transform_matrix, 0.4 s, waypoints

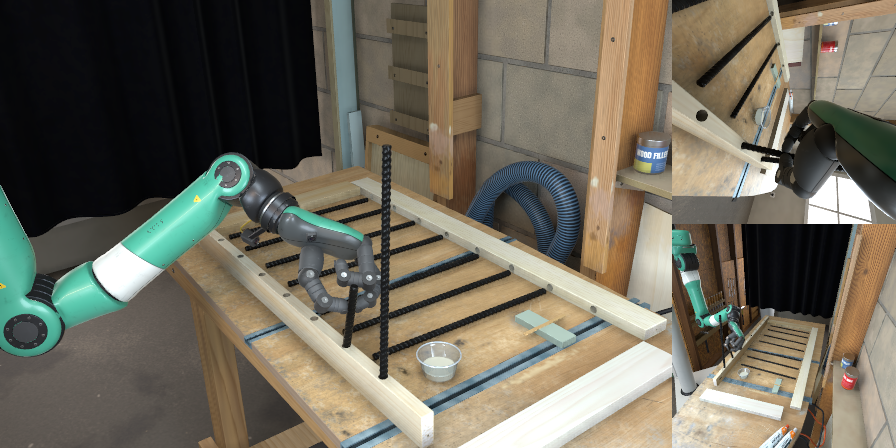R 169 -541 1005, -70 -37 -61, 46 -89 1, 0, tips 24 44 133, 28 69 136, 9 56 78. Camera -645 -738 1513, 88 23 -41, 22 -97 -7
matrix: 0.546 0.461 -0.699 0.169 0.278 -0.887 -0.368 -0.541 -0.790 0.006 -0.613 1.005; gripper: 0.000; thumb: 0.024 0.044 0.133; index: 0.028 0.069 0.136; middle: 0.009 0.056 0.078

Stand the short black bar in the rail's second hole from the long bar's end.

matrix: 0.460 0.463 -0.757 0.176 0.198 -0.885 -0.421 -0.534 -0.865 0.043 -0.499 1.007; thumb: 0.025 0.053 0.129; index: 0.029 0.060 0.130; middle: 0.009 0.056 0.079
